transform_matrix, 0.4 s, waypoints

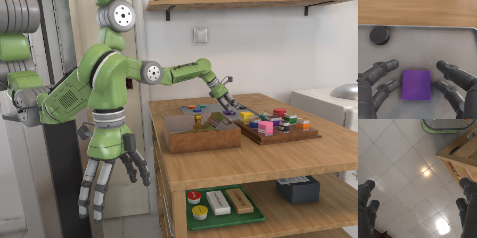R 451 -266 927, 0 0 -100, -1 100 0, 126, tips 18 -74 147, 18 74 147, -18 74 147, -18 -74 147. L 351 684 884, 44 36 -82, 63 -78 0, 57, tips 18 37 146, 18 -37 146, -18 -37 146, -18 37 147. Base. Camera 830 -648 1226, -49 83 -27, 87 50 -4
right matrix: -1.000 -0.009 -0.001 0.451 -0.009 1.000 -0.004 -0.266 0.001 -0.004 -1.000 0.927; gripper: 0.126; thumb: 0.018 -0.074 0.147; index: 0.018 0.074 0.147; middle: -0.018 0.074 0.147; ring: -0.018 -0.074 0.147
left matrix: 0.640 0.627 0.445 0.351 0.512 -0.779 0.362 0.684 0.573 -0.004 -0.819 0.884; gripper: 0.057; thumb: 0.018 0.037 0.146; index: 0.018 -0.037 0.146; middle: -0.018 -0.037 0.146; ring: -0.018 0.037 0.147
base: 0.000 0.000 0.000

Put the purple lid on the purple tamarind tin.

right matrix: -1.000 -0.009 -0.001 0.451 -0.009 1.000 -0.003 -0.266 0.001 -0.003 -1.000 0.927
left matrix: 0.639 0.627 0.445 0.350 0.512 -0.779 0.363 0.684 0.575 -0.004 -0.818 0.877; thumb: 0.018 0.036 0.146; index: 0.018 -0.035 0.146; middle: -0.018 -0.036 0.146; ring: -0.018 0.035 0.147
